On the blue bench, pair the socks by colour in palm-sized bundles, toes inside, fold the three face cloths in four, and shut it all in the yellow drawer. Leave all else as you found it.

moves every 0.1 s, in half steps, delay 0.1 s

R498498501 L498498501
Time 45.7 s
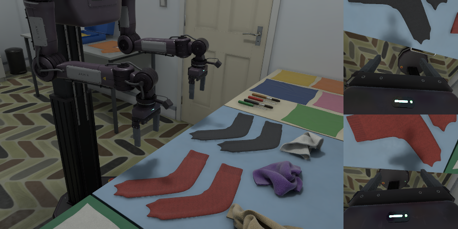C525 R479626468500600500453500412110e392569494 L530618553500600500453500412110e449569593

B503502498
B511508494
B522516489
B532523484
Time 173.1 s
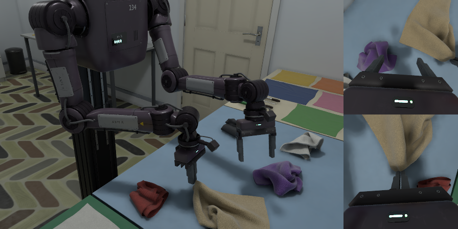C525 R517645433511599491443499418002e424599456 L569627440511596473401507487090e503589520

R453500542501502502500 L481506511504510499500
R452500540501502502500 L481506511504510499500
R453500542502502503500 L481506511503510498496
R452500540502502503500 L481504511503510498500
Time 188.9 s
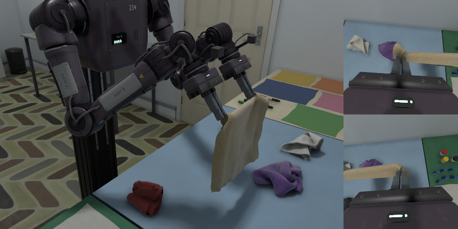C525 R534580418549579463439500420003e435593438 L563580456549579462439500421006e511593543

hold
hold
hold
hold
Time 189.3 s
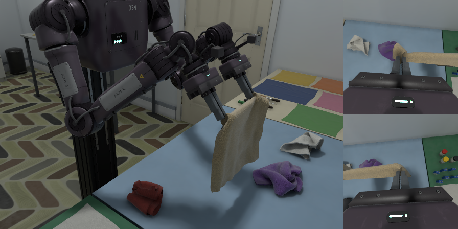C525 R534580418549579463439500420003e435593438 L563580456549579462439500421006e511593543

hold
hold
hold
hold
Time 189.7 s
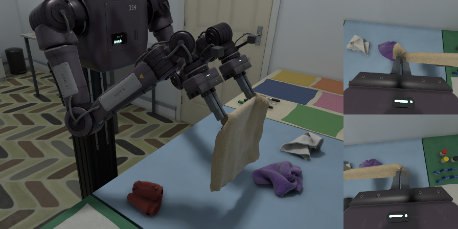C525 R534580418549579463439500420003e435593438 L563580456549579462439500421006e511593543

hold
hold
hold
hold
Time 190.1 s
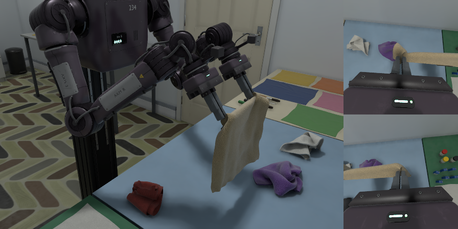C525 R534580418549579463439500420003e435593438 L563580456549579462439500421006e511593543

hold
hold
hold
hold
hold
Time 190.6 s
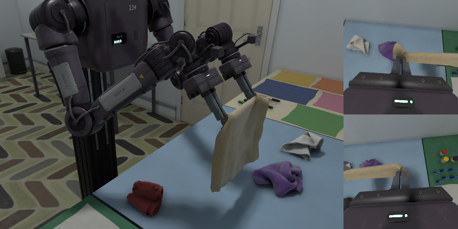C525 R534580418549579463439500420003e435593438 L563580456549579462439500421006e511593543

hold
hold
hold
R487526506501502502500 L490526510501500502500
R480552514502502503500 L481550515505500504500
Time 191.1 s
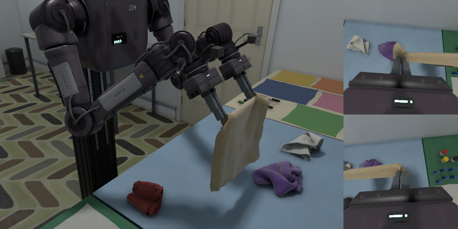C525 R534581418549579463439501420003e435593438 L563581456549579462439500421005e511593543

R475558517503502505500 L477558520506500505500
R472556516505500507500 L477556520503500505500
R474556518505500507500 L477556520503500505500
R472556519505502507500 L476554521506500505500
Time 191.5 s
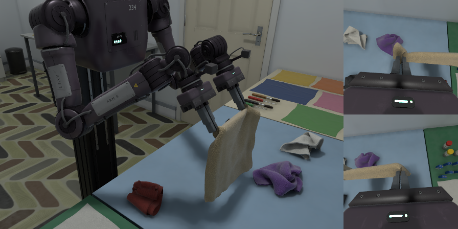C525 R529593422546582465439500420003e428595439 L558593460545582464439499421006e507596550

R472552519505502507500 L474552522506498505500
R469550519503500505500 L473550521506498505500
R469548521505500507500 L473548524506500505500
R467544523506502508500 L471544525505500507500
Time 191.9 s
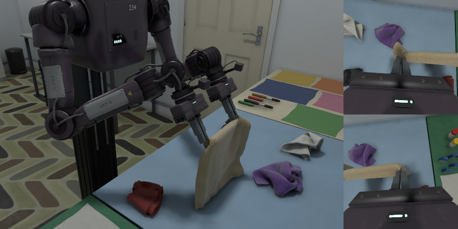C525 R524604426543585468439500420003e419597440 L553604464542585468439500421006e503597557

R465542524506502508500 L469542526506500508500
R465542524506500508500 L468542527507500507500
R464542525506500508500 L466540528507500507500
R462540526506502508500 L466538528506500508500
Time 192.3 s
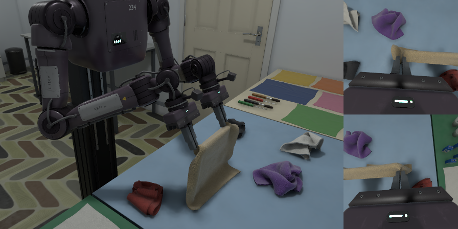C525 R517613431537588472439500420003e413598443 L546613469537588471439500421006e498598563

R462538526506502508500 L464538529506500508500
R460536527505500507500 L464538529507500507500
R460538530505500507500 L463538530507500507500
R460538530506500508500 L463538530507500507500
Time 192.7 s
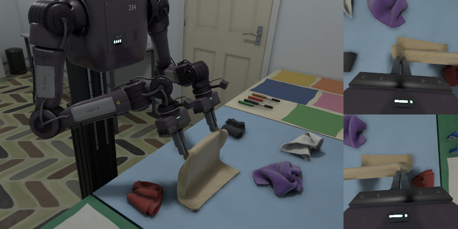C525 R510622437533591475439500420003e406598444 L539621474532591475439500421006e493598569

R459536528506502508500 L463536530506500505500
R457538529506502508500 L462536533506500505500
R458538531506500508500 L460538534506498508500
R457536532506500508500 L458536534506498508500
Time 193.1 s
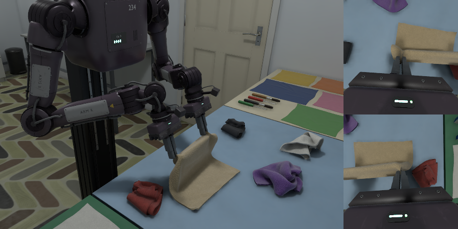C525 R502630443528594479439500421003e399597446 L531629481527594479439500421006e490597576

R454536532506502508500 L458536534507500507500
R453536534506502508500 L459534535507500507500
R453534534506500508500 L457534537507500507500
R453532534506500508500 L454532536507500507500
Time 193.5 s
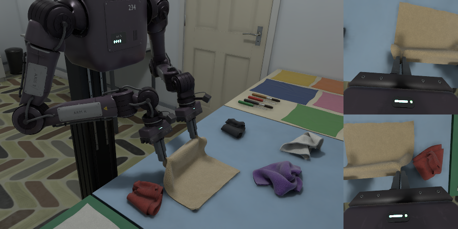C525 R493637450522596483439500421003e392596447 L522637488522596483439500420006e486595582

R452530535505500507500 L453530537505500507500
R450528537505500507500 L452528540503500505500
R447526539505500507500 L452528540505500504500
R447526539503502505500 L451526541506500505500
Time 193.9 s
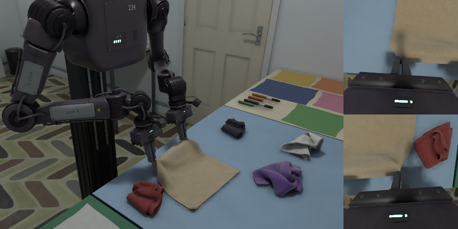C525 R483644457518597487439500420003e386593446 L512644495518597486439500421006e483591590

R447526539503502505500 L449524542505500507500
R447522536505500507500 L451522538503500505500
R465512524 L469514526
R485504510
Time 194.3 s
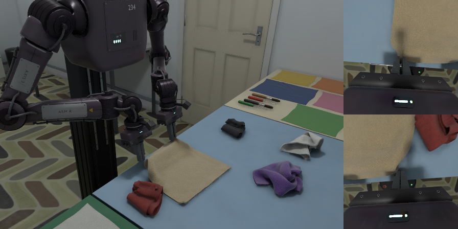C525 R473649465514598489439500421000e380590441 L502648503514598489439500421005e484586597

hold
hold
hold
hold
R503486491500500500523
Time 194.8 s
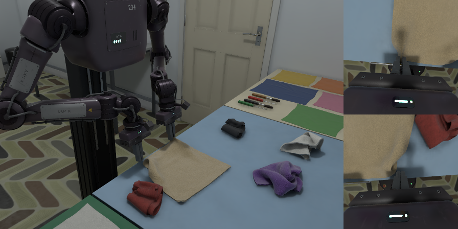C525 R472649465514598489439500421000e379589441 L502649503514598489439500421005e485586598

R510474479500500500540
R510472476500500500540
R510472479500500500540
R511470478500500500540
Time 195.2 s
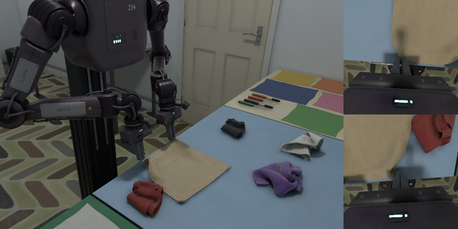C525 R474645461514599490439500421000e378590446 L502649503514598489439500421005e485586598

R509474477500500500540
R505484487499500498540
R501494497497500499531
hold
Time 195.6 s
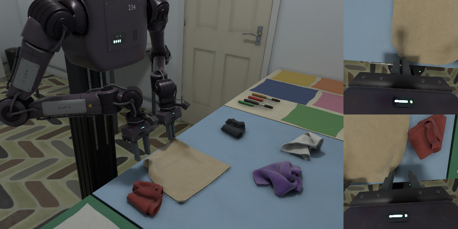C525 R476639457514598490439501421040e379592451 L502649503514598489439500421005e485586598

R497500499500500500500
hold
hold
hold
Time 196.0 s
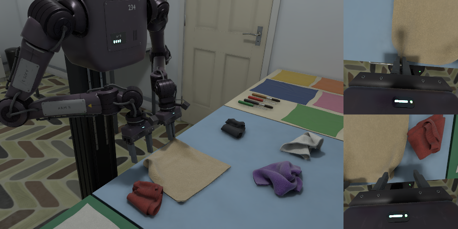C525 R476639457514598489439500421070e379591450 L502649503514598489439500421005e485586598

R500508507502500503486 L500498500
R503518512505500507472
R505522514505500507500
R502522513505500507460
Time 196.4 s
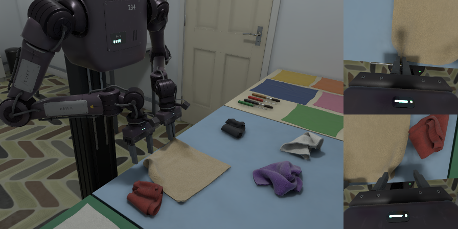C525 R476641458511599491439500421070e381593453 L502649503514598489439500421005e485586598

R502520513507500507460
R502520513507500507461
R502522513505500507500
R503522512505500507476
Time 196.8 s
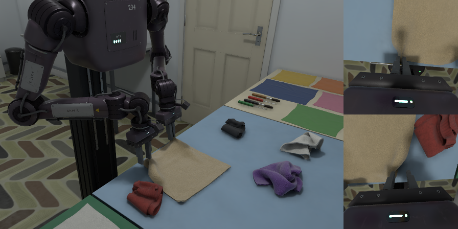C525 R477646461506600496439500421024e384595459 L502649503514598489439500421005e485586598

R503520512505500507500
R501520512505500507500
R500522510
R499522506
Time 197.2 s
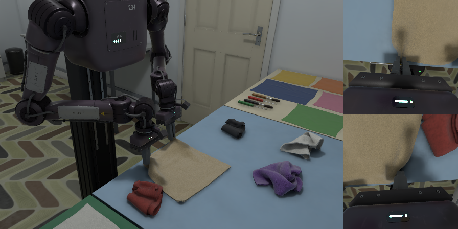C525 R478651464500600499439500421000e388596462 L502649503514598489439500421005e485586598

R498520501
R500518500
R498512501
R496508501
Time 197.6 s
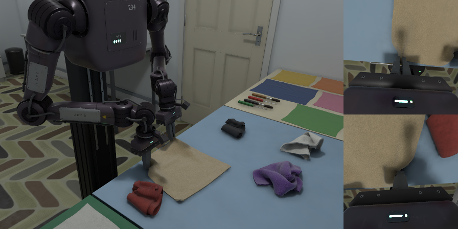C525 R478656464500600499439500421000e388597463 L502649503514598489439500421005e485586598

R488508501
R481508501
R474508501
R471508500
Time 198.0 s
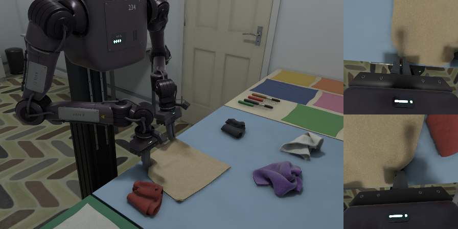C525 R477656464501600500439500421000e386596463 L502649503514598489439500421005e485586598

R470508501
R471508500
R474508501
R477508501
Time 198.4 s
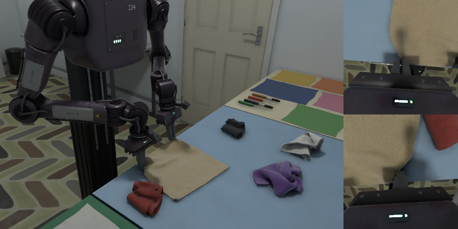C525 R473656465501600500439500421000e382594462 L502649504514598489439500421005e485586598

R478508503
R478508503
R477508501
R478506503501500502515
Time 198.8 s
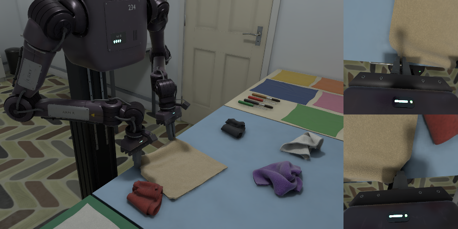C525 R469656465501600500439500421000e379593462 L502649503514598489439500421005e485586598

R488492501
R501478497499500503530
R508466497
R511464498500500500528
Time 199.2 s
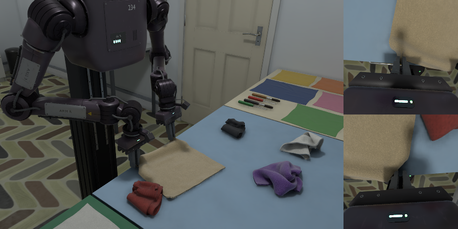C525 R467654465501600500439500421017e377592462 L502649503514598489439500421005e485586598

R513476501
R512488504
R507496503
hold
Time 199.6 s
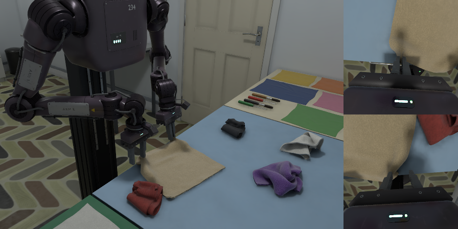C525 R470648465500600500439500421045e380593462 L502649503514598489439500421005e485586598

hold
hold
hold
R498502504500486500491
R497506509500472500482
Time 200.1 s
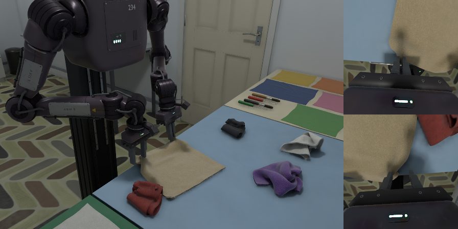C525 R471648465500600500440500420045e380593462 L502649503514598489439500421005e485586598

R495506511500468500500
R497506509500468500477
R497508509500468500500
R497508509500468500491
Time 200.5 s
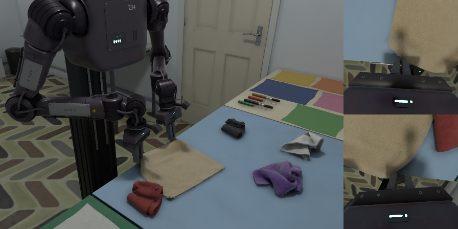C525 R470650467500600500462500408018e380593462 L502649503514598489439500421005e485586598

R496506508500468500500
R496506508500468500491
R495508511500468500500
R497508509500470500500
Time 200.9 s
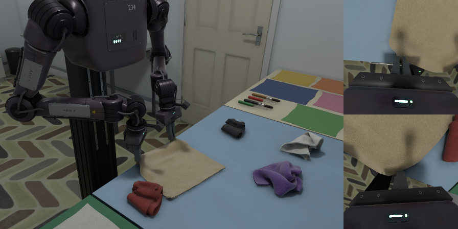C525 R470652469500600500486500401000e380593463 L502649503514598489439500421005e485586598

R498512504500482500500
R498516501
R498520501
R498518501
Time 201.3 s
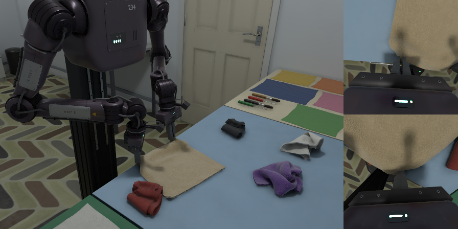C525 R470655470500600500497500400000e380593462 L502649503514598489439500421005e485586598

R497512499
R497510499500502500500
R495510493500512500500
R493510486498522501500
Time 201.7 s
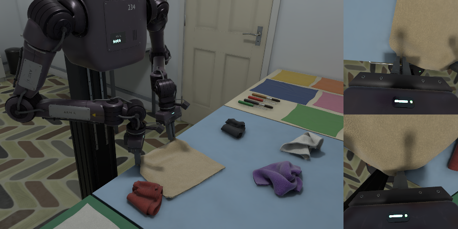C525 R470655470501600500496500400000e380593462 L502649504514598489439500421005e485586598

R491510480499528503500
R491510477499528503500
R490510478498528501500
R490510478498528501500
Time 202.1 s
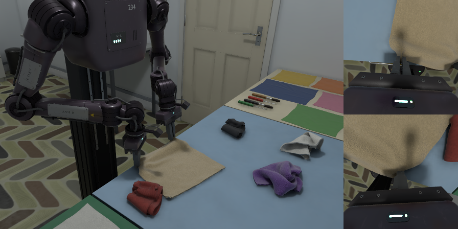C525 R469655466501600500476501403000e379593463 L502649504514598489439500421005e485586598

R490510478499528503500
R493510478499530503500
R493510478499530503500
R493510478499528503500 L500500500
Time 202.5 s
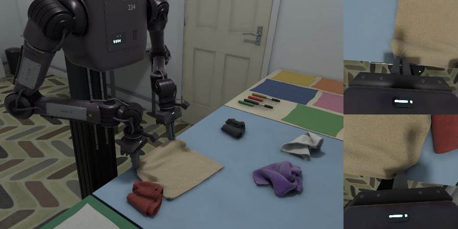C525 R468655463501600501456501410000e378592465 L502649504514598489439500421006e485586598

R491510477498528501500
R493508478498528501513 L501500502500500500490
R494496485498518504500
R496482491498508504526
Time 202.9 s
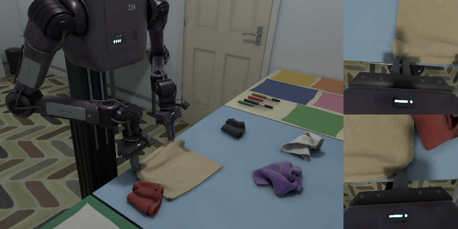C525 R468655459501600501440501420000e378592468 L501649503513598488439499421006e483586598

R502472499
R505468504500500500540
R510474510500500500540
R514482517
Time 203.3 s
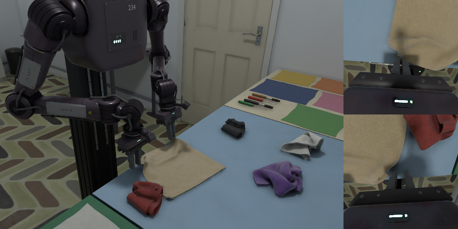C525 R469650459500600500439500421028e378592466 L502649504514598489439500421004e484586598

R510490510
hold
hold
hold
R503500515500486500500
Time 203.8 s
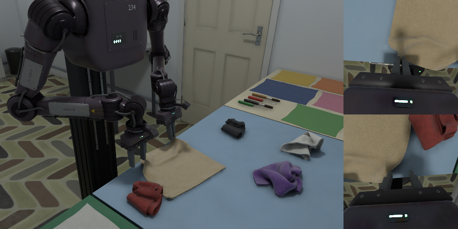C525 R471648461500600500439500421046e380593464 L502649503514598489439499421004e484586598

R506500527500474500497
R508502529500470500500
R508504529500470500500
R506504527500470500500
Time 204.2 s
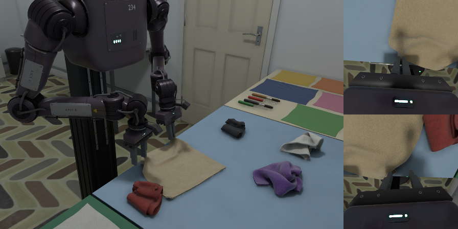C525 R472648465500600500452500412046e382594463 L502649504514598489439499421004e484586598

R505504525500470500497
R504504524502470499500
R504506519502470499500
R503508515500472500500
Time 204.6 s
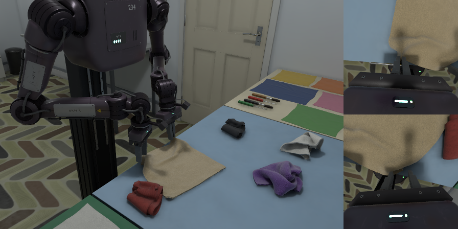C525 R473649471500600500474500404040e384595461 L502649504514598489439499421004e484586598

R502506513500472500500
R501506509500470500500
R499508506500472500497
R498510504500484500500 L497498499
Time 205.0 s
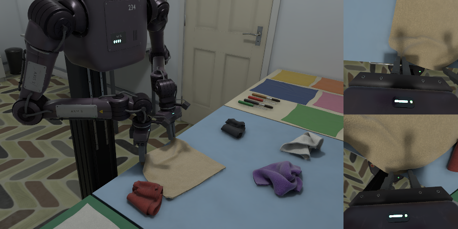C525 R474651473500600500496500400040e385595461 L502649504514598489439499421004e484586598

R498512501
R499512498
R497514499
R498516501
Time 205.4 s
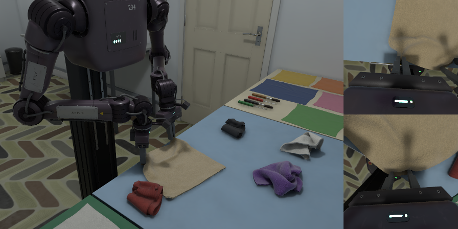C525 R474654474500600500503500400037e385596461 L502649503514598489439499421004e484586598

R498516501
hold
R497506499
hold
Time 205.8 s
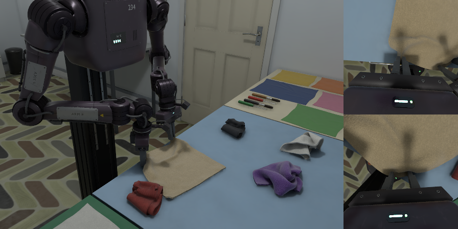C525 R474656474500600500503500400037e386596461 L502649503514598489439499421004e484586598

hold
R497506499500500500492
R498506501
hold
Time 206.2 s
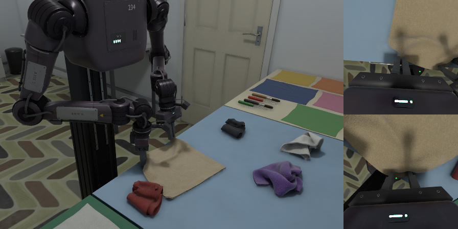C525 R474656474500600500503500400037e385595461 L502649503514598489439499421004e484586598

hold
hold
R496506501498500501503
R496506501498500501496
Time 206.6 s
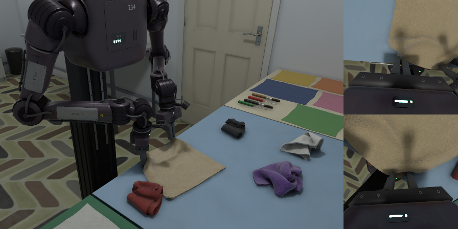C525 R475656474500600500503500400029e385596461 L502649503514598489439499421004e484586598

hold
hold
hold
hold
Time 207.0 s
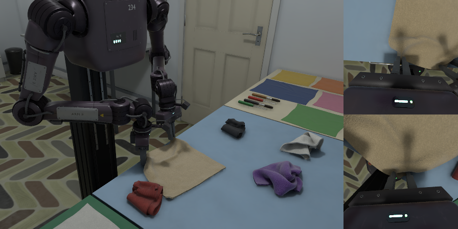C525 R474656474500600500504500400026e386596460 L502649503514598489439499421004e484586598

R497506499
R497506499500500500493
R496506501
R496506501
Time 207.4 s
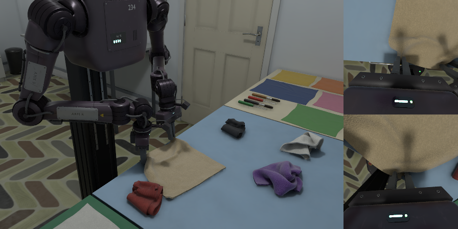C525 R475656474501600500504500400019e386596461 L502649503514598489439499421004e484586598

hold
R496506501498500501496
hold
hold
hold
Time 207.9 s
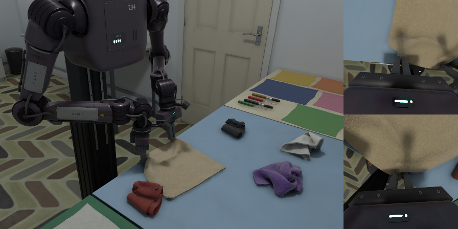C525 R475656475501600500504500400015e386596460 L502649503514598489439499421004e484586598

R496506501501500502494
R497506502
hold
hold
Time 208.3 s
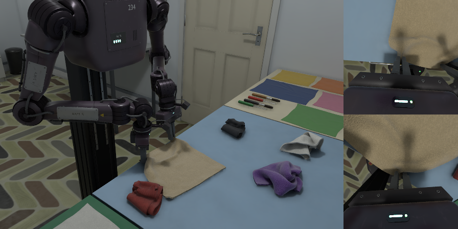C525 R475656475500600500504500400010e386596461 L502649503514598489439499421004e484586598

R496506501498500501496
hold
hold
R496506501
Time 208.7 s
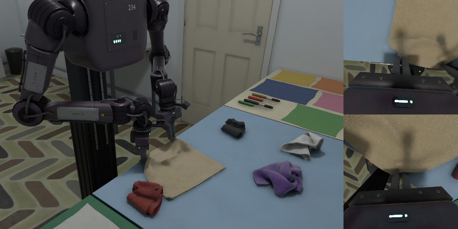C525 R474656475500600500504500400006e386596460 L502649503514598489439499421004e484586598

hold
R497506502
hold
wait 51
R499492496498512494500 L501492497498498497500
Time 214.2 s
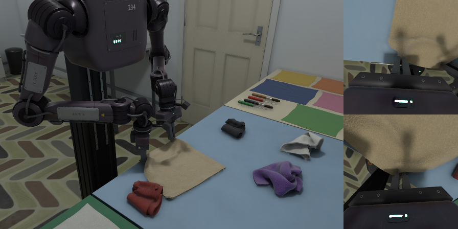C525 R475656475500600499504499400006e386596459 L502649503514598489439499421004e484586598

R502476489495524486500 L502486496495498493500
R506466484493528483490 L507482495494500492500
R508462483492528484500 L505480494495500493500
R509462482493528486500 L508478490495500493500
